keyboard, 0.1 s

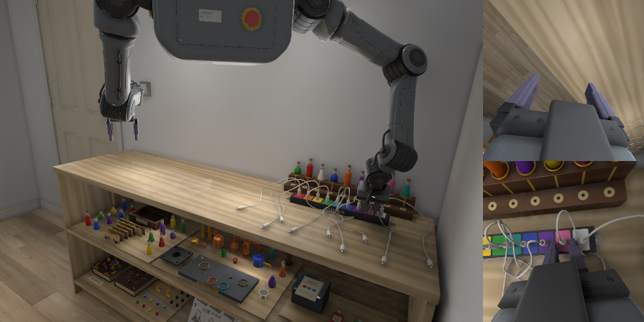R 468 427 938, 25 82 52, 90 0 -43, 23. L -511 273 1264, 0 100 0, 98 0 21, 94. Base. Camera 479, 1 28 96, 100 -3 0

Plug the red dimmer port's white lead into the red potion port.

R> a5 r11 s3 k3 e1 j3
